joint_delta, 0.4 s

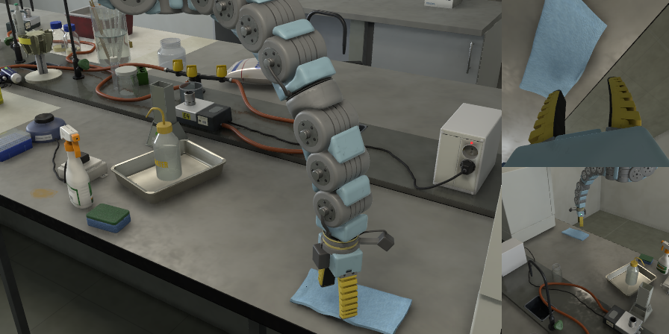R joints -18 31 30 -13 -1 -13 -67, 615 -195 974, 0 3 -100, 45 -89 -3, 72. Torso joints 522. Base. Camera 613 -1057 1727, -16 86 -48, 99 16 -3

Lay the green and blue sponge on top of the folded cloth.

R491498505504503497329502 B500500500
